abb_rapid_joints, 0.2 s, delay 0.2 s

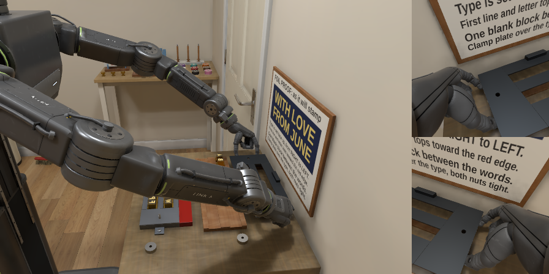R joints 69 32 -98 46 114 -23 10, 689 -221 30, 0 47 -88, 100 -7 -3, 33, tips 11 6 104, 17 74 105, 5 30 61, -8 28 57, -16 28 52. L joints 74 17 -110 47 89 -18 49, 692 74 29, 0 -47 -88, -100 -5 3, 34, tips 12 -6 105, 18 -74 106, 4 -30 61, -8 -28 57, -16 -28 52. Torso joints 856. Base. Camera 462 -766 555, 9 88 -47, 99 -11 0
T_ROB_R: MoveAbsJ [68.9,31.9,-97.5,46.0,114.1,-23.0,10.3], vmax, fine, tool0;
T_ROB_R: g_MoveTo 33.2;
T_ROB_R: Set_thumb [11.4,5.9,104.3];
T_ROB_R: Set_index [17.1,73.7,105.1];
T_ROB_R: Set_middle [5.0,29.6,60.6];
T_ROB_R: Set_ring [-7.6,27.6,57.0];
T_ROB_R: Set_little [-16.2,28.1,51.7];
T_ROB_L: MoveAbsJ [73.6,17.1,-109.5,47.5,89.1,-17.7,49.3], vmax, fine, tool0;
T_ROB_L: g_MoveTo 33.6;
T_ROB_L: Set_thumb [12.2,-5.9,105.1];
T_ROB_L: Set_index [17.9,-74.1,106.0];
T_ROB_L: Set_middle [4.4,-30.0,60.9];
T_ROB_L: Set_ring [-7.8,-27.8,56.8];
T_ROB_L: Set_little [-16.4,-28.4,52.0];
Set_torso [855.8];
Set_base [0.0,0.0,0.0];

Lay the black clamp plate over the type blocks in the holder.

T_ROB_R: MoveAbsJ [70.5,33.3,-99.5,49.3,112.4,-22.5,13.9], vmax, fine, tool0;
T_ROB_R: g_MoveTo 34.7;
T_ROB_R: Set_thumb [19.9,4.1,104.3];
T_ROB_R: Set_index [20.7,73.6,106.2];
T_ROB_R: Set_middle [5.0,29.3,61.1];
T_ROB_R: Set_ring [-7.7,27.7,56.6];
T_ROB_R: Set_little [-15.5,28.0,52.0];
T_ROB_L: MoveAbsJ [75.4,18.0,-111.2,50.5,86.7,-17.7,53.8], vmax, fine, tool0;
T_ROB_L: g_MoveTo 33.1;
T_ROB_L: Set_thumb [19.5,-5.8,104.9];
T_ROB_L: Set_index [21.2,-72.9,105.8];
T_ROB_L: Set_middle [4.4,-29.3,61.5];
T_ROB_L: Set_ring [-8.0,-27.5,56.6];
T_ROB_L: Set_little [-15.3,-28.9,52.7];
